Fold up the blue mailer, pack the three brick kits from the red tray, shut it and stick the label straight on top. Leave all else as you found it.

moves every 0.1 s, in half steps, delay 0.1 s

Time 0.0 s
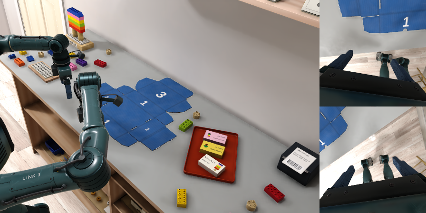C537 R450692457500600501539500408110e460649383 L407706543501600501539500408110e333662557

hold
R500496500 L500494500
R500482500e500482500 L500482500e500482500
R500464500e500464500 L500466500e500464500
R500452500e500454500 L500452500e500454500
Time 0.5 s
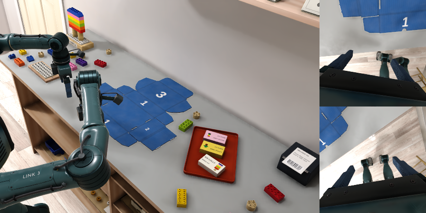C537 R450689457500600501539500408110e460648383 L407704543501600501539500408110e333661557

R500446500e498452501 L500446500e502454499
R500454500e498458501 L500454500e500460500
R500462500e500464500 L500464500e500464500
R500466500e500464500 L500466500e500464500
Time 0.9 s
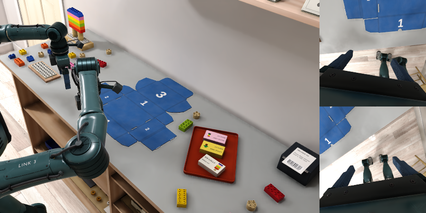C537 R450679457500600501539500408110e460638383 L407693543501600501539500408110e334652557

R500466500e500464500 L500466500e500464500
R500466500e500464500 L500466500e500466500
R500472500e502468499 L500472500e500466500
Re502480499 L500486500e498476501
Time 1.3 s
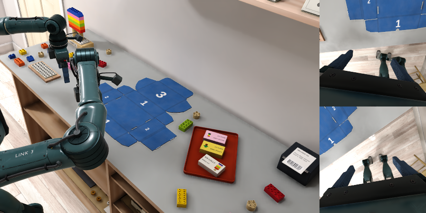C537 R450671457500600501539501408110e460630383 L407686543501600501539500408110e334644557

hold
hold
hold
hold
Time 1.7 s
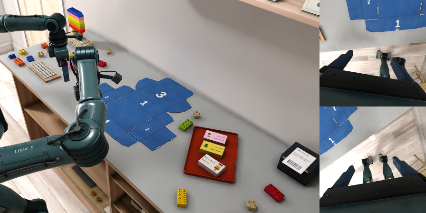C537 R450671457500600501539500408110e460628383 L407685543501600501539500408110e333641557

hold
R498500501501500502500
R492500506503504505500
R485504510508508509500
R478506517511510512500
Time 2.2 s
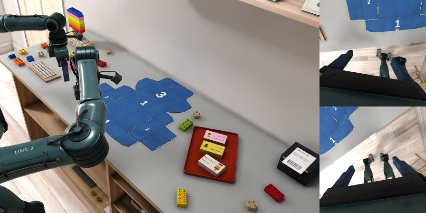C537 R448671458497600504536504407110e461629382 L407685543501600501539500408110e333641557

R470506523514514517500e503508493
R461504529517518525500e503510491
R455500530520524530500e504514485
R447494536523528538500e505524487
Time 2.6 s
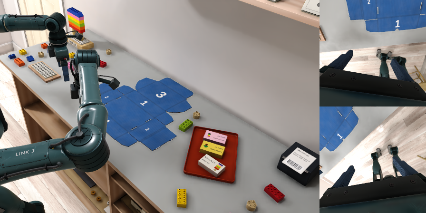C537 R441672463482597517522521405110e461632381 L407685543501600501539500408110e333641557

R442488539522532543500e505528487
R441478542521536549500e504526485
R441468545519540557500e505530482
R444454545519544564500e504532478
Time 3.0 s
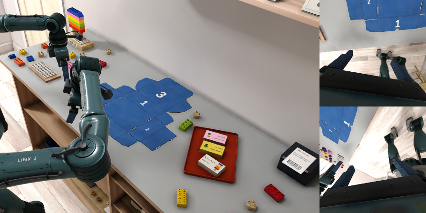C537 R430668471460584536492536407110e462636378 L407685543501600501539500408110e333641557

R450442544517546571500e503532476
R460432541512548579500e502536474
R476422540509550585500e502540474
R493414536507550592500e500542471
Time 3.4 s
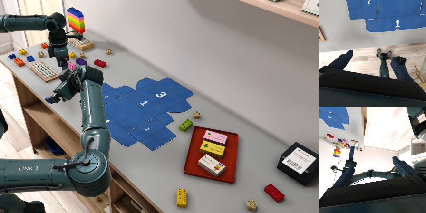C537 R420656480440550562442527423110e463642374 L407685543501600501539500408110e333641557

R513412530504548599500e498540475
R534414525500548607500
R556420518497546610500
R579428509498544615500
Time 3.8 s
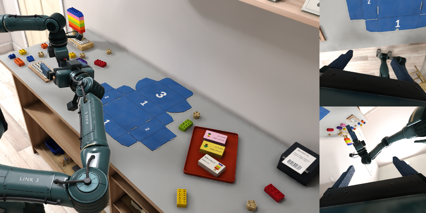C537 R424637487446505584418472450110e463651368 L407685543501600501539500408110e333641557

R597446500497542618500
R611468493499540619500
R620490484499538619500
R625514474500538618500e487534470
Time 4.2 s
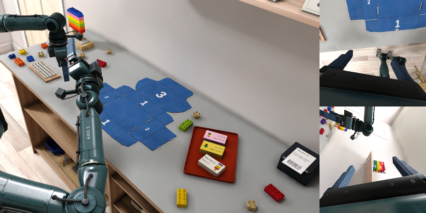C537 R449627485491473596468409472110e460661360 L407685543501600501539500408110e333641557

R622536463502538614500e486530468
R617556452504540613500e484530470
R606576445506540609500e484528470
R591590438506540602500e483526471
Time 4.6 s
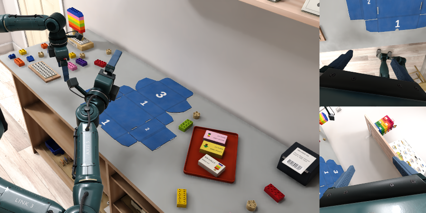C537 R473639475538483591539414468110e457667353 L407685543501600501539500408110e333641557

R575602432506542598500e483524471
R559608426506544590500e484520472
R542610423504546582500e484518477
R528608420503546575500e484516477
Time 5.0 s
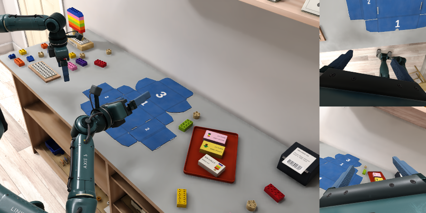C537 R486661460566516574571455446110e453672347 L407685543501600501539500408110e333641557

R514600421502544567500e485512478
R503594423499542559500e487512480
R494584427497540553500e487510485
R487572431497538546500e488508486
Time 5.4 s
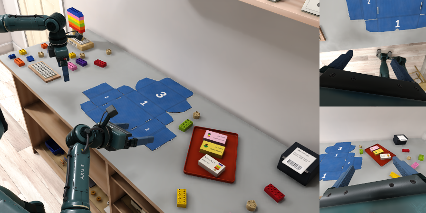C537 R488681444571547552564487424110e450674342 L407685543501600501539500408110e333641557

R482564435497536538500e489506488
R482554442495530532500
R483542454495524525500
R484532462496520519500
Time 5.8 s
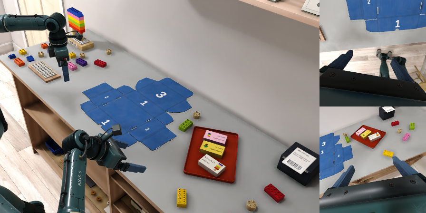C537 R484693431568565535547499412110e447676339 L407685543501600501539500408110e333641557

R488524472496516515500
R492514481497510509500
R496506491
hold
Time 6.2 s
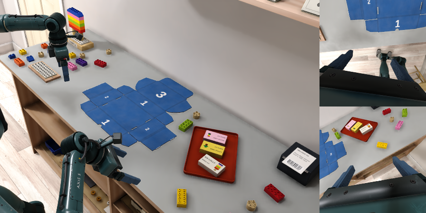C537 R482697427565571528540500408110e447676338 L407685543501600501539500408110e333641557

hold
hold
L537514473508500480473
L574526445517500462460
L589530432521500452460
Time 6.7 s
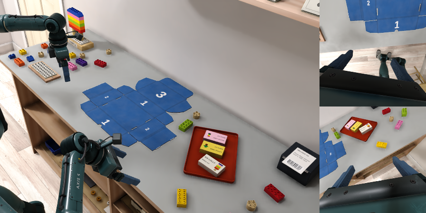C537 R482697427565571528540500408110e447676338 L412687540510599505539500408106e335641557

L589528432522498451460
L589528432521498449460
L590528430521500449460
L588526431520500451460e584520492
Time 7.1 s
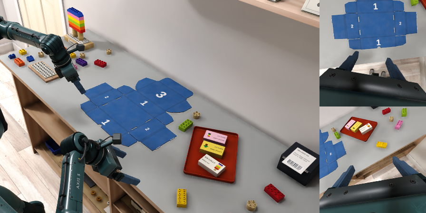C537 R482697427565571528540500408110e447676338 L431693525543588520540501408070e347644557

L582522435519500453460
L553512457512502468460
L519504482505502487460
L502500499501500497462
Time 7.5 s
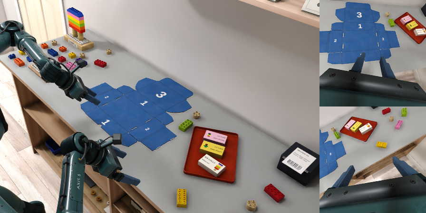C537 R482697426565571528540500408110e447677338 L444697514564571528539500408039e359648555

hold
hold
Le497512499
L500500500e494524502
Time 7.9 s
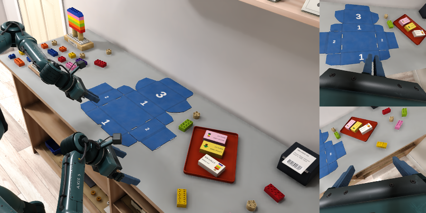C537 R482697427565571528540500408110e447676338 L445697514565571528539500408000e359649555

Le493536500
Le493546497
Le496546493
Le496544493
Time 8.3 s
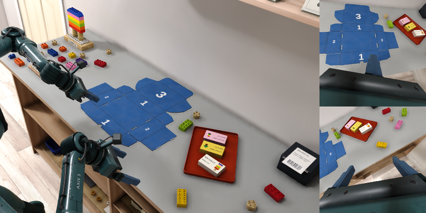C537 R482697427565571528540500408110e447676338 L445696514565571528539500408000e358655555

Le494540494
Le496544491
Le496534493
hold
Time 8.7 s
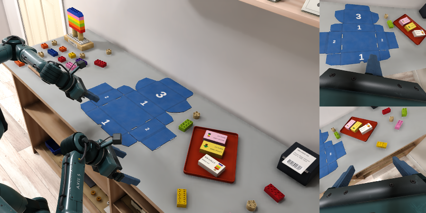C537 R482697427565571528540500408110e447676338 L445696514565571528540500408000e357665554

hold
hold
B502502505
B507508518
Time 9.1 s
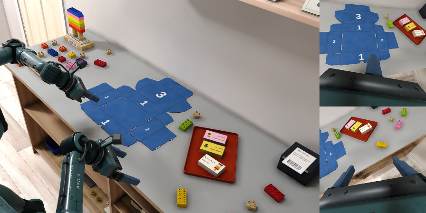C537 R482697427565570529540500408110e447676339 L444696514565571528540500408000e357666553

B514517536
B521524552
B525529562
B526531566
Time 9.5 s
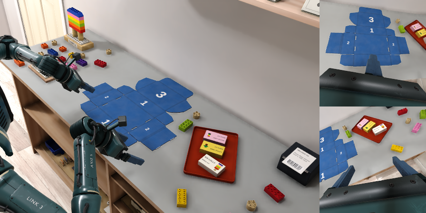C537 R483697451561571536550500414110e456676355 L436696534561570535550500414000e347666561

B524531564
B521527556
B517520544
B510512527
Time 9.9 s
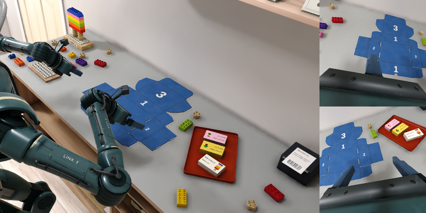C537 R479697494553571547566500425110e473676398 L417697565554571546566499425000e322666575

hold
hold
hold
hold
